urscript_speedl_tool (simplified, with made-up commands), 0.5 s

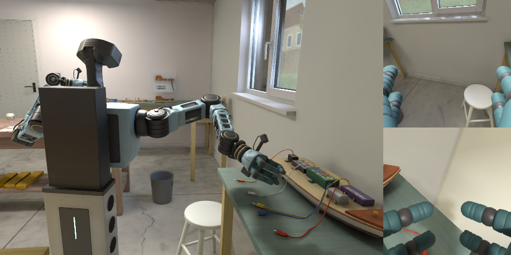R 265 305 684, 60 28 -75, -67 -33 -67, 26, tips 19 -21 109, 19 21 109, -19 21 109, -19 -21 109. L -508 106 1398, 88 23 42, 41 10 -91, 112, tips 19 66 131, 19 -66 131, -19 -66 131, -19 66 131. Camera 476, 0 22 98, 100 -2 0

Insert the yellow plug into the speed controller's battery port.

right: speedl(in_tool([-0.076, -0.064, 0.004, 0.47, -0.50, 0.20]), a=5)
right: rq_move(196)
right: set_thumb([0.000, 0.000, 0.000])
right: set_index([0.000, 0.000, 0.000])
right: set_middle([0.000, 0.000, 0.000])
right: set_ring([0.000, 0.000, 0.000])
left: speedl(in_tool([0.000, 0.000, 0.000, 0.00, 0.00, 0.00]), a=5)
left: rq_move(0)
left: set_thumb([0.000, 0.000, 0.000])
left: set_index([0.000, 0.000, 0.000])
left: set_middle([0.000, 0.000, 0.000])
left: set_ring([0.000, 0.000, 0.000])
